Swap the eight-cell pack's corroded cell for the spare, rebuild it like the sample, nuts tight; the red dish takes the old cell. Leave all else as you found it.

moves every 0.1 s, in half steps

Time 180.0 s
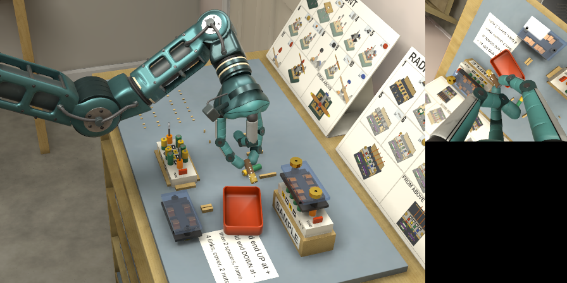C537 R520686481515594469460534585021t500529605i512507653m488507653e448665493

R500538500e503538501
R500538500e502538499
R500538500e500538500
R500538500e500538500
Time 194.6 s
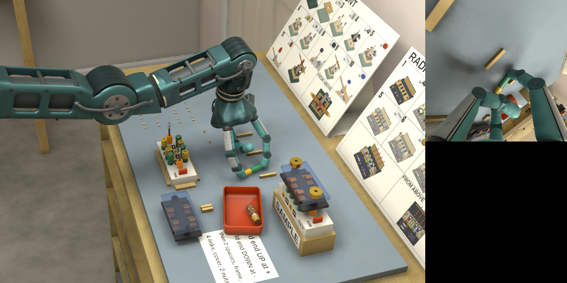C537 R522717518529587459550450430049t500529607i530517658m471517657e455664501

R500494500
R498492501
R500492500
R500492500
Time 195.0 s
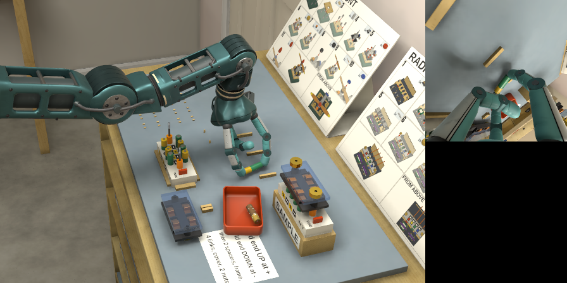C537 R522715518529587459550450430049t500529606i530517658m471517657e455664501

R500490500
hold
hold
hold
R500496500
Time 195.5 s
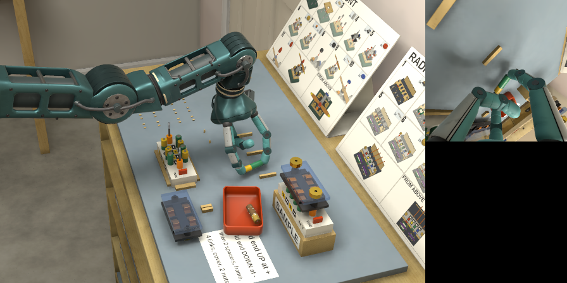C537 R522714518529587459550450430049t500529607i530517658m471517657e455663501

R500486500e500484500
R500470500e500468500
R500456500e500456500
R500448500e500454500
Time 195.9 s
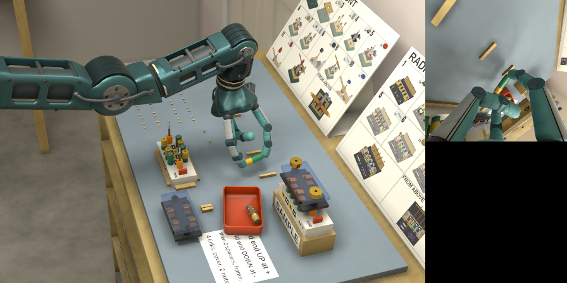C537 R522708518529587459550450430049t500529607i530517658m471517657e455657501

R500446500e501454502
R500454500e500458500
R500460500e500460500
R498464501e500462500
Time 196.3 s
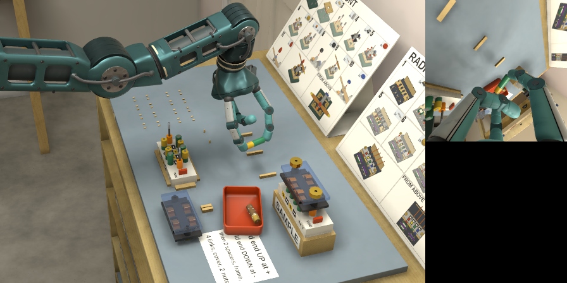C537 R522698518529587459550450430049t500529606i530517658m471517657e455648501

R498460501e500460500
R500458500e500458500
R500462500e500460500
R499470498e499462498
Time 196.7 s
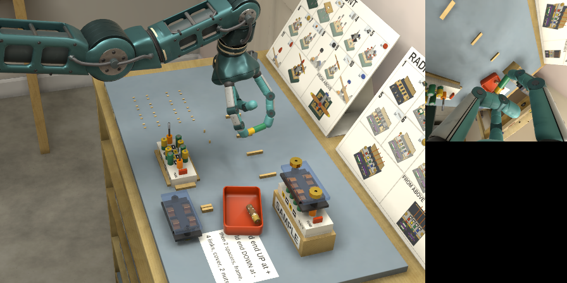C537 R522689518529587459550450430049t500529607i530517658m471517657e455639501

R500480500e499472498
Re500486500
R500500500
hold
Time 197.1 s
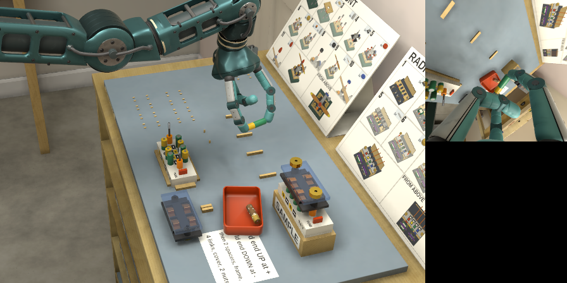C537 R522687518529587459550450430049t500529606i530517658m471517657e455636501

hold
hold
R502498499500496500500
R506502499499490498500
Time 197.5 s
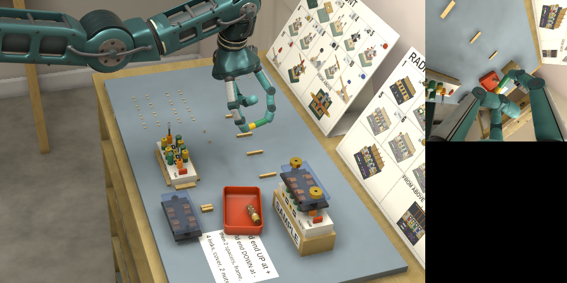C537 R523687518530586460552450431049t500529607i530517658m471517657e455636501

R514506496500484496500
R518508496500476496500
R523508496499470494500
R524510496499466494500
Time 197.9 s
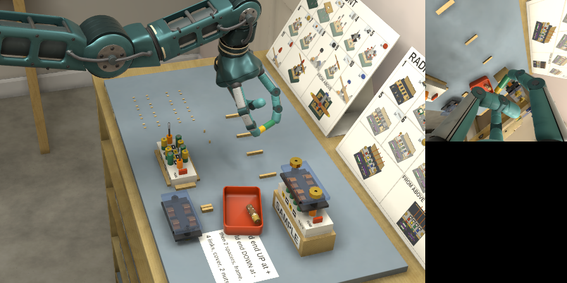C537 R527689517541585466562447442049t500530606i530517658m471517657e455638500

R525512497498464495500
R523512498498462495500
R520510500498462495500
R518510501498462495500
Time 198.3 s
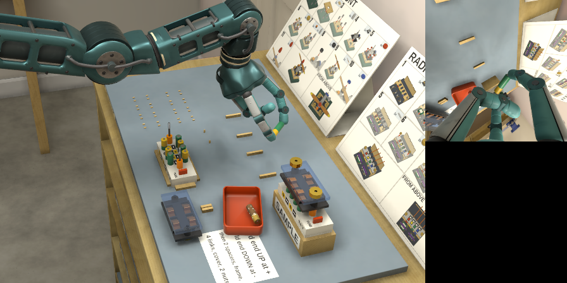C537 R532691517552583478573444462049t500529606i530517658m471517657e455640498

R518510501498464495500
R515512500498464495500
R512512501498462496500
R510512502498462496500
